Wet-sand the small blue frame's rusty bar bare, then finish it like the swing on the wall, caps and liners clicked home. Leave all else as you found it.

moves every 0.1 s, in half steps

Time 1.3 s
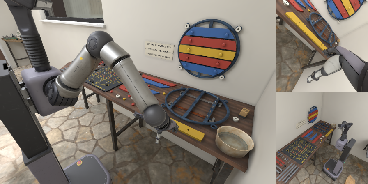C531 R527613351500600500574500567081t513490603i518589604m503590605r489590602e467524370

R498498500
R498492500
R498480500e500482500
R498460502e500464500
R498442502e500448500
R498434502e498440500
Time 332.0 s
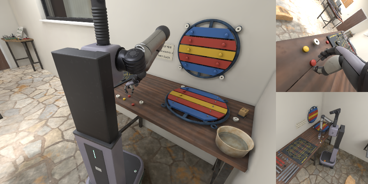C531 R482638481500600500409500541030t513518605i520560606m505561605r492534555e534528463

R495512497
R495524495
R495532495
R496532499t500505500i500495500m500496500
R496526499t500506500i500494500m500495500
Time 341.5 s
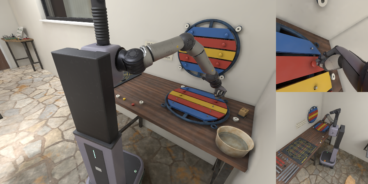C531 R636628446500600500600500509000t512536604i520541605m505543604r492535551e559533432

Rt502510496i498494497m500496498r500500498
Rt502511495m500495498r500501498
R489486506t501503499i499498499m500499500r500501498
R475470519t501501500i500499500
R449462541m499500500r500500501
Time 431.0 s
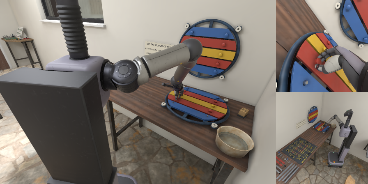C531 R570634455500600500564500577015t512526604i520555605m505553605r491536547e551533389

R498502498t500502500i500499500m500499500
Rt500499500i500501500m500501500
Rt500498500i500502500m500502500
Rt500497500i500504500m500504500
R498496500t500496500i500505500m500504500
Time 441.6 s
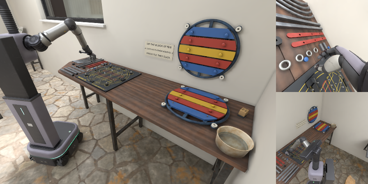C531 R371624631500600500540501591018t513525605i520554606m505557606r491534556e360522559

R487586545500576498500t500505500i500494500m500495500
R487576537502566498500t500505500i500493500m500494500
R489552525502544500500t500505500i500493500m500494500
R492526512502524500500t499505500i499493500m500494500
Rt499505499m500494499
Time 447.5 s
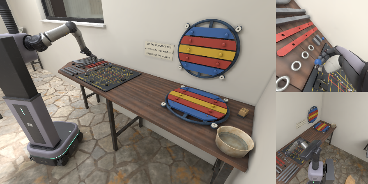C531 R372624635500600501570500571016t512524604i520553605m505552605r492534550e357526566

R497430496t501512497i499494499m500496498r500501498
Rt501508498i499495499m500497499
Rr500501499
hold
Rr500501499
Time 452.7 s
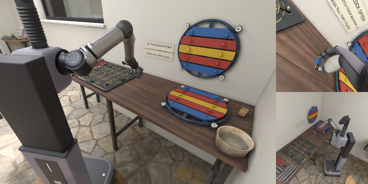C531 R502617507500600500576500565016t512525604i520553606m505552605r491536547e481519440

R610514376500534500500
R615514369500536500500t502508498i499494498
R617514369500536500500e542512412
R617514369500538500500t502510497i499493497m500495498e535512418
R619516368500538498500t502511497e528514427
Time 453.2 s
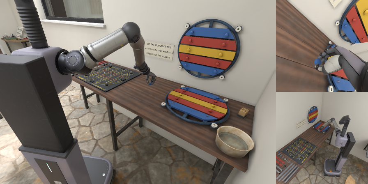C531 R525620482500600501589500545015t513525604i520553605m505552605r491536547e490521423

R619516368498538498500t502512497i499492498e521514441
R618516366498536498500e513508461
R619516368498536500500e505504485
R615514371500536500500e504508497
R611512380500534498500e506516501
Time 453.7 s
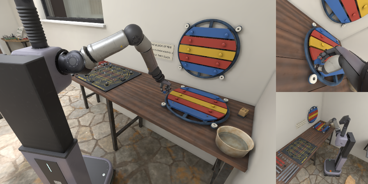C531 R547623459499600500597501524015t513525604i521553605m505552605r491536547e492522415

R591510402500530498500e510522498
R565512428500522498500t501506498i499495498m500498499e512526498
R538518456500514498500
R516522478
R505518493t501508498
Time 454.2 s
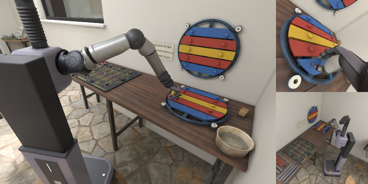C531 R560627444500600500600500509016t513524604i521553605m505552605r491536547e494527415

Rt501509498
hold
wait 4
R496498501
R496500503
hold
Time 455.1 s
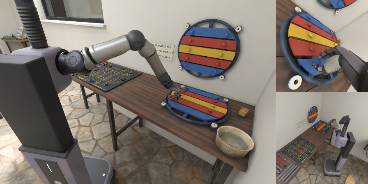C531 R560628445500600500600500509016t513524604i521553605m505552605r491536547e495528414

hold
R496498501
hold
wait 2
R497508496
R499518494
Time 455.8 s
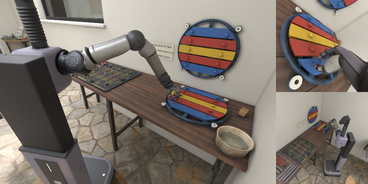C531 R560628445500600500600500509016t513524604i521553605m505552605r491536547e495528414

R499524494
R499522496
R498518498
R498516500
hold
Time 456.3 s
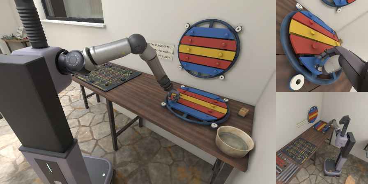C531 R560633444500600500600500509016t513524604i521553605m505552605r491536547e496532413

hold
hold
hold
hold
R496500501t500504499i499497499m500499500
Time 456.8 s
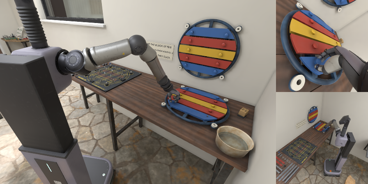C531 R560634444500600500600500509015t513525604i521553605m505552605r491536547e497533413

R496502501t501500500i500499500m500499500
Rt500498500i500501500m500501500
R498502500t500497500i500503500m500503500
Rt500496500i500504500m500504500
R498496498i500504500m500504500
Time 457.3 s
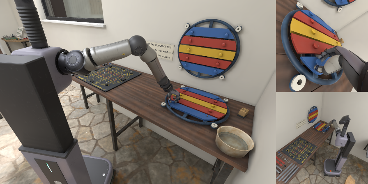C531 R560634444500600500600500509022t513521604i521556605m505555605r491536547e497533413

R498482500i500503500m500505500r500499502
R498468500t500505500i499495500m500495500r500498509
R496470503t500505500i499495500m500495500
R496482501i499495500m500495500
Rt500504500i500495500m500494500
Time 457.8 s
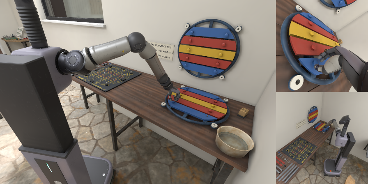C531 R560631444500600500600500509017t513524604i520554605m505553605r492534555e496530414

Ri500495500
Rt500503501i500495500m500494500
Rt500503501i500494500m500494500
Rt500504500i500495500m500494500
R498500500t500506500i500494500
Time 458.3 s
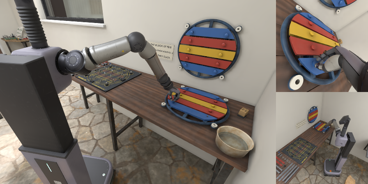C531 R560630444500600500600500509004t513529605i520546606m505544606r492534556e496530414

R498504500t500506500
R498512500t500506500
R498532500t500504499i499497499m500498499
R498550500t500506498i499497499m500497499r500500499
R496550499t501509497i499494498m499495499r500500498
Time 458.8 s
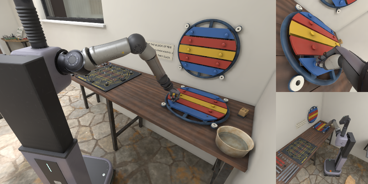C531 R560632445501600500600499509000t512534605i520542606m505541604r491534555e496532414

R497542496r500500497
R498510498499500504500t502508497e499496496
R499478496r500500498e489466506
R501470496e487462507
R499468496r500501498
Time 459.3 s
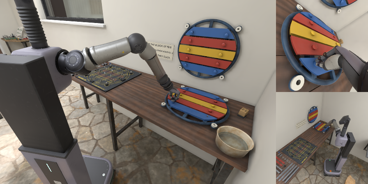C531 R560631445500600500600500510000t513534604i520539605m504539605r492534552e496530414

Rt501506498i499500500m501500499r500501500
Ri499499500
Rt501508497i499498499m500498498
Rt501511496i498496498m499496498r500500499
Rt501513495i498495498m499495497r500500498
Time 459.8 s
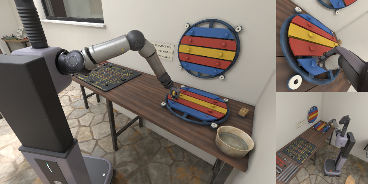C531 R560628444500600500600500509000t513535604i520541605m505540605r492535552e495528414

Rt502513495i498494498
R491494508500498500500t502510496i499496498m500497498
R484488522500496500500t501498499i501506500m501507500r500500502
R469482549500494500500t500486500i502516501m501517501r500499504
R451476581500490500500t500482500i501519500m500519501r500499505
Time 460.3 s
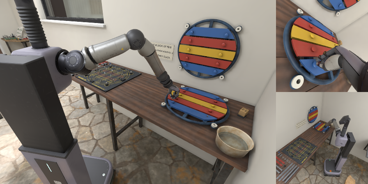C531 R558627447500600500599500511000t513533603i520546606m505547604r492534552e494527415

R432472611500488500500t500485501i500515500m500514501
R420470632500484500500
R414468641500484500500e477484558
R413468646500482500500e475488560
R411468646500482500500t500499500
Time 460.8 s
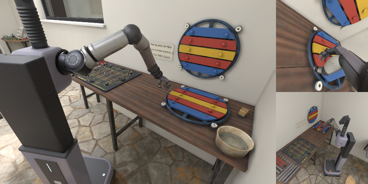C531 R546622469500600500598500519030t513519604i520561606m505561606r492534555e490523425

R412468644500482500500
R420472630500484500500
R432476607500488502500
R452484575500490502500
R472490542
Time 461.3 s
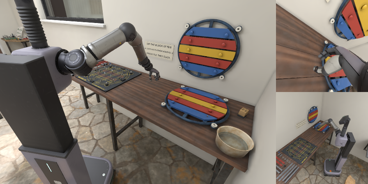C531 R530616496500600500595500530030t513518604i520561606m505561606r492534555e484522437

hold
hold
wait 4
R500496498
hold
hold
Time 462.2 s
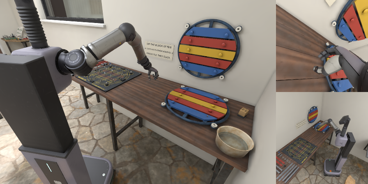C531 R528616498500600500595500532030t513518604i520561606m505561606r492534555e484522438

hold
R498498498
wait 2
B501501500
B504504500
B508508500
B512512500
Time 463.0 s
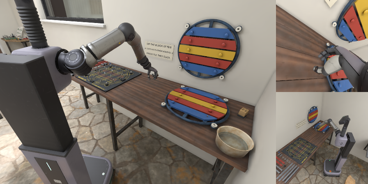C531 R527616500500600500595500531030t513518604i520561606m505561606r492534555e482522440

B516516500
B520520500
B524525500
B528528500
B531532499
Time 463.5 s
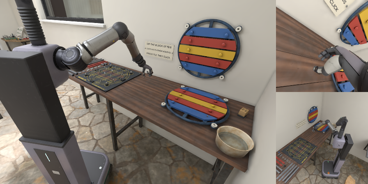C531 R517616514500600500595500531030t513518604i520561606m505561606r492534555e473522453

B535535499
B538538500
B541541500
B543543500
B545546499
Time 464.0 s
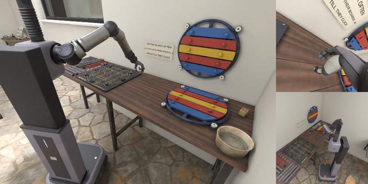C531 R500616539500600500595500531030t513518604i520561606m505561606r492534555e457522476

B548548500
B550550500
B551551500
B552553499
B553554499
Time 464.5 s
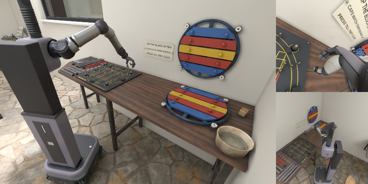C531 R479616570500600500595500531030t513518604i520561606m505561606r492534555e436522506

B554554499
B554554500
B554555500
B553554500
B553553499
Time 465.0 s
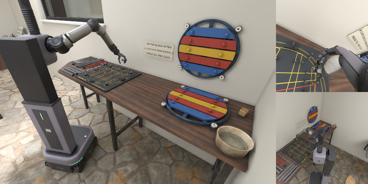C531 R456616603500600500595500531030t513518604i520561606m505561606r492534555e413522539

B552552500
B550551500
B548549500
B547547499
B545544499
